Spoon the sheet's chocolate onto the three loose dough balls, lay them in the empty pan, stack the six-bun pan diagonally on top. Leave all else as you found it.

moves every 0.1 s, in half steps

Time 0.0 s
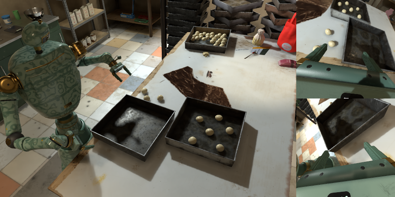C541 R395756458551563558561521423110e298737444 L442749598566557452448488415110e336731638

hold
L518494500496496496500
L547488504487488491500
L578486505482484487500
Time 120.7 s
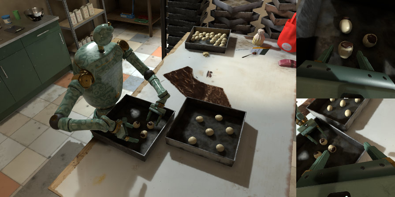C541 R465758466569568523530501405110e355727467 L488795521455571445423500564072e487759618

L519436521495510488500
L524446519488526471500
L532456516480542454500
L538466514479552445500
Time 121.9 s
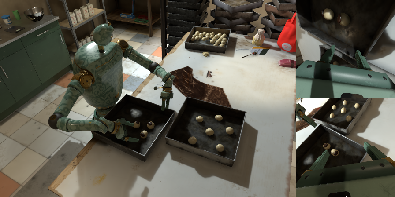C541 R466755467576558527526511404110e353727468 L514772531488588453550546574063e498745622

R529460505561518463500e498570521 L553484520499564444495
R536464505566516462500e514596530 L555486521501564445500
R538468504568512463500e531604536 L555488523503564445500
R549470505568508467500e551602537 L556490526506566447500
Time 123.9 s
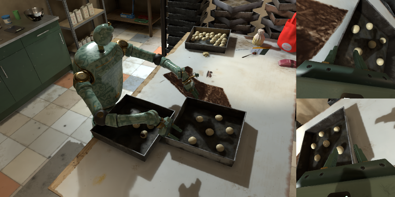C541 R533769467575564482459523412049e419732478 L577774561557575465471478407049e506737641

R503556495469508531500 L541524503530534468500
R497532496482504518500 L522512500516518481500
R496510498 L505502498505506494500
hold
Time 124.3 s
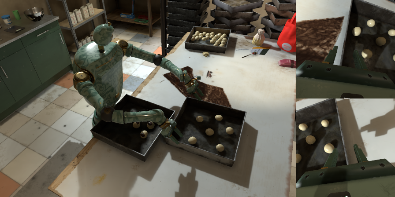C541 R533777466564571469454503411049e426731483 L583777561562571465454497411049e506737638

hold
hold
hold
R520526501 L513528497
R540552500500498500500 L526558493500498500500
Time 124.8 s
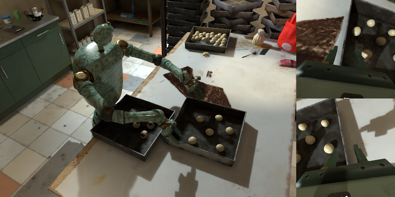C541 R535779466564571469454503411049e428732485 L584779561562571465454497411049e505738637

R540566496 L527568491
R527558491500498500500 L520554492
R510536494 L509528496
L503508499
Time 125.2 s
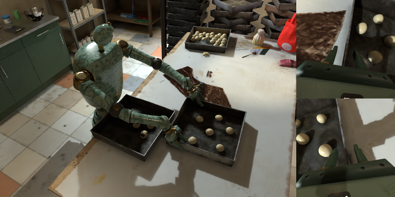C541 R541791465564571471455503411049e437736496 L589791559562571466455497411049e502739627

hold
R499498502500500500460 L499498502500498500460
R500498500500500500460 L498498499500498500460
R500498500500500500465 L498498499500500500460
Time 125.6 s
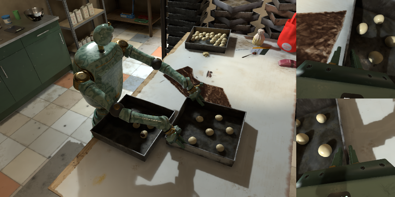C541 R541791465564571471455503411010e437736497 L589791559562571466455497411014e502739626

L499498502500500500486
L498498499501500498500
hold
R501496503496502500500
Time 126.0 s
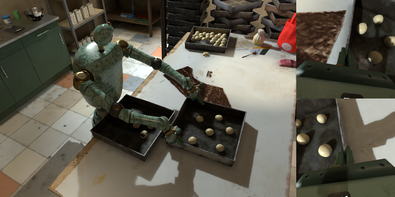C541 R541791465565571472456505410006e436736496 L589791559561571465455495411006e502739627

R501490503 L498492499502500496500
R501484503495502497500 L500484500501500494500
R502474501493502496500 L501476498502498492500
R502468501491502496500 L499468497503498490500
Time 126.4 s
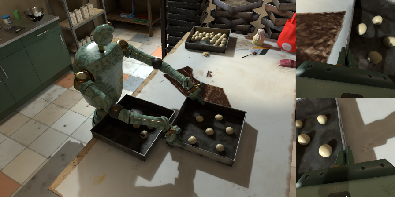C541 R541790465565570472456506411006e435736494 L589790559562570464455494411006e503739629

R502462501491502496500 L499464497
R502458501491502496500 L501456498500500491500
R504444502 L502442496499500488500
R504430502 L501430498
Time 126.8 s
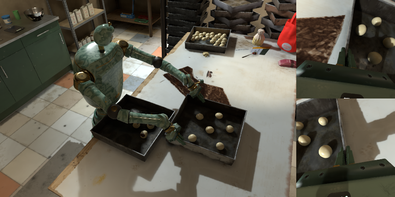C541 R541783465566569471455505411006e433734491 L589783559562570464455495411006e504737631

R502420501 L499422497
R502418501 L497418496
R492422507 L487420503
R477430515 L475428510
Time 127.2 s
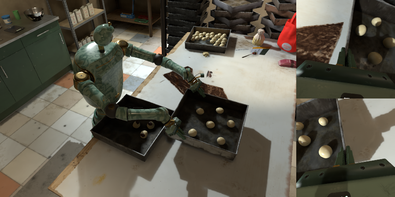C541 R540770465566570471456505411006e431727486 L588770560562570465455495411006e507733635

R459450524 L457448519
R450470529 L445470524
R453482528 L448482523
R464484522 L460484518
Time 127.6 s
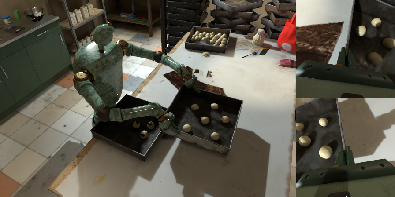C541 R531764470566569471455505411006e422726478 L579764565563570465455495411006e507735646

R479486514 L476486508
R492488507
hold
L496486498
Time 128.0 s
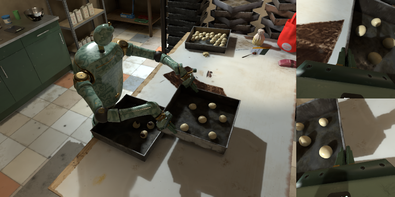C541 R528764471566569471455505411006e419726476 L576764566562570465455495411006e507735649

hold
B498502497
B494507491
B490512483
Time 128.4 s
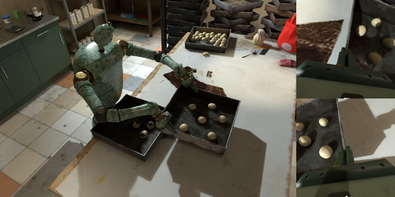C541 R526765471566569470454505411006e418726477 L575765565562570464454495411006e507735649

B486517477
B482522471
B478527465
B475531459
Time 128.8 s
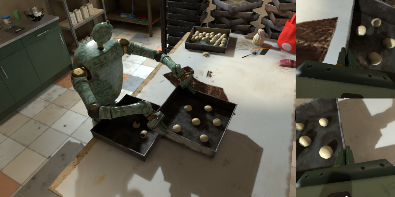C541 R512764471563569465447505415006e404726487 L569764561559570459447495415006e508735650

B472535454
B470538450
B468541446
B466544443
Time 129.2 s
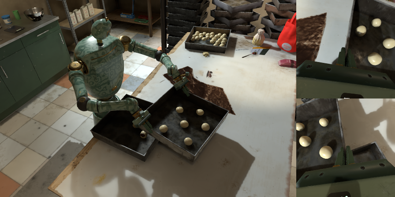C541 R488764474557569456435505424006e384726505 L557764555552570451435495424006e510735652

B465547440
B464548439
B463548438
B462548437
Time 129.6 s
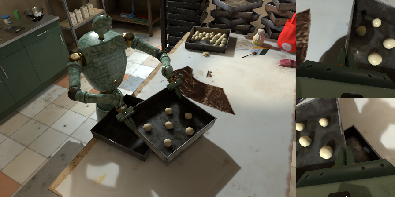C541 R459764483548569446422505437006e362726533 L542764550542570442422495437006e513735654

B463548438
B464547439
B465545441
B467543444
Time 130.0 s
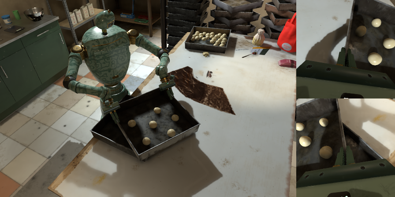C541 R432764497537569438412505452006e346726563 L526764547531570435412495453006e516735655

B469540447
B471538451
B473534456
B476529462
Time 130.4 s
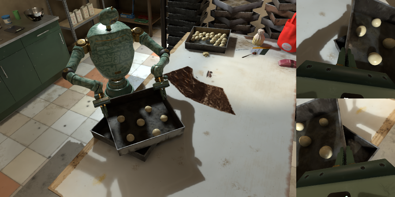C541 R412764512528569434406505466006e337726590 L512764548521570431406495466006e519735655

B480525467
B484520473
B487515479
B491510486
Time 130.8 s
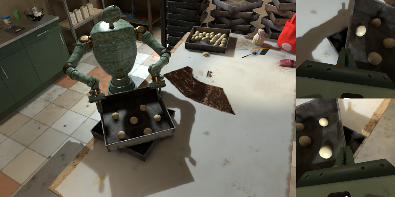C541 R402764521522569431404505474006e333726606 L505764549515570430404495474006e521735655

B496505493
hold
hold
hold
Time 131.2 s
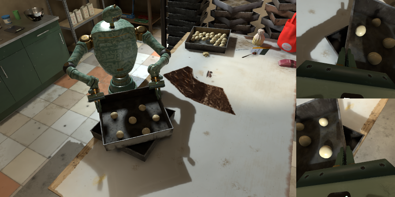C541 R401764522521570431403505475006e333726608 L504765549514570430403495475006e521735655

hold
R504494504 L498492504492500494500
R504504504490500502500 L497502505
R505508507 L499508506492500494500
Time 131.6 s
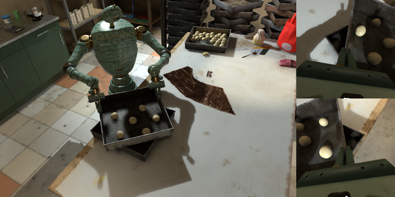C541 R401766523522569431403505475006e333727608 L504766549515569429403495475006e521736656

R505502507 L499506506492500494500
R505502507490500502500 L499504506492500494500
R504504504 L498502504
R504502502 L497502501
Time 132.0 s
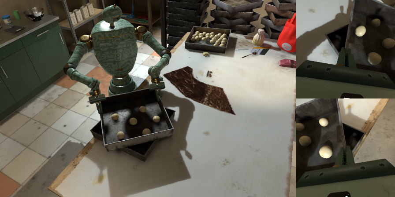C541 R401769524522567429403506475006e332730609 L504769550515567427403495475006e522738658

R502500501 L496502503496500494500
R503498504 L496500503
R503496504497502505538 L496496503498500495538
hold
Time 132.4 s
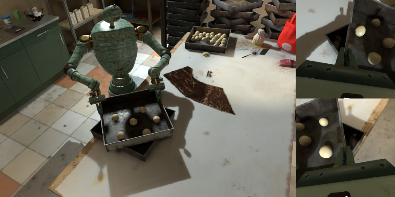C541 R401770524523566428403505474020e333730609 L504770550515565426403495476026e522739658

R499496502498502504500
hold
R499494502 L499494502
R499472506 L499472506
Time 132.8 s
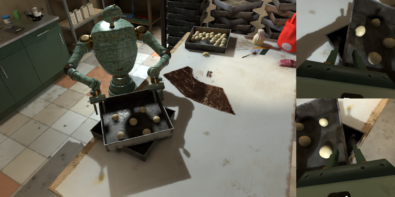C541 R401770524521565427403504475044e333730609 L504770550516565426403496475044e522739658

R496448512 L498448513500500500500
R494436517 L500436518
R488434519500500500508 L505434521500500500508
R477430520 L512430529
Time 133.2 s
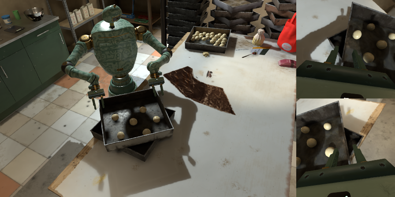C541 R400758527521565427403503475052e329724609 L504758553516565426403496476044e525735659

R463426524500500500507 L521424538500500500515
R457422528 L526422542
R456424529500500500507 L528422543500500500507
R457424528 L528424543
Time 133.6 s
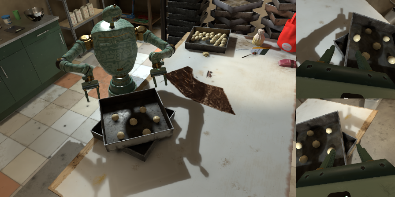C541 R392742532521565427403503475066e320717612 L509742562516565426403497476066e532728664

R459428524 L527428540
R474454516 L516456526
R490484506 L506484510
hold
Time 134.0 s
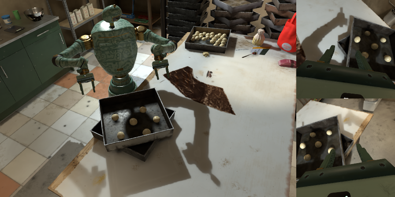C541 R386732536521565427403503475066e314712614 L513732568516565426403497476066e536723668

hold
hold
hold
hold
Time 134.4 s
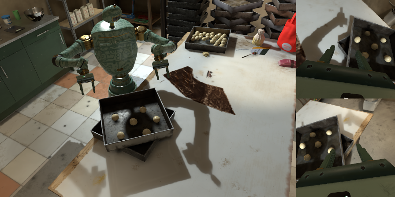C541 R386732536521565427403503475066e315712614 L513732567517565426403497475066e536723668

hold
L499498502
hold
R499498502
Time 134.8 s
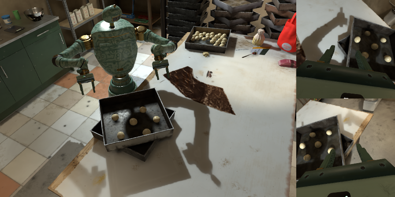C541 R386732536521565427403503475066e315712614 L513732567516565426403497475066e536723668

hold
hold
hold
hold
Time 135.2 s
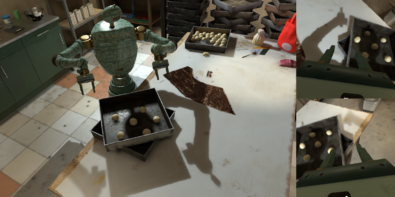C541 R386732536521565427403503475066e315712614 L513732567516565426403497475066e536723667

done
